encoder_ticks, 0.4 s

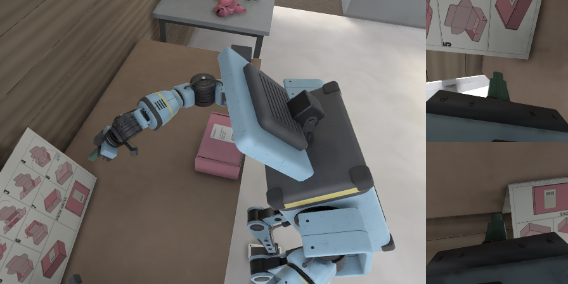R joints 120 19 -88 64 56 -55 47, 786 -112 863, 69 10 -71, -15 99 0, 0. L joints 103 43 -58 61 -112 42 -90, 801 389 862, 80 -17 -58, -56 14 -82, 0. Torso joints 302. Base. Camera 396 542 1762, -3 -64 -77, -100 -2 6
3416,2261,1047,2777,2684,1418,2581,0,3216,2538,1386,2740,771,2525,1019,0,302,0,0,2048

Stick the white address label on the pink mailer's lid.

3395,2148,1066,2559,2721,1479,2471,0,3244,2433,1385,2573,800,2493,928,0,302,0,0,2048
